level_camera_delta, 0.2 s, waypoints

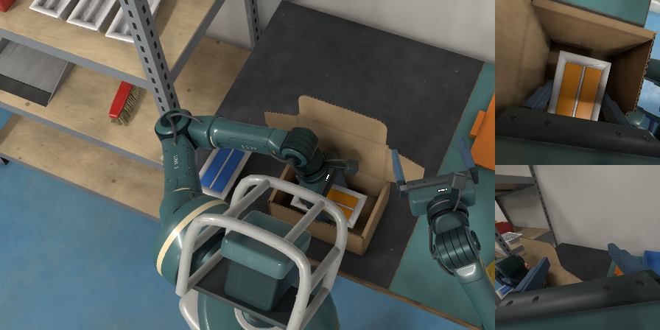R 204 1286 750, -10 14 98, 99 -8 11, 110. L 31 1554 787, 30 94 -15, -44 0 -90, 83. Base. Camera 1599, -9 86 50, 100 10 0

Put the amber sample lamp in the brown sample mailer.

R500500500 L500509500500500500490 B500500500
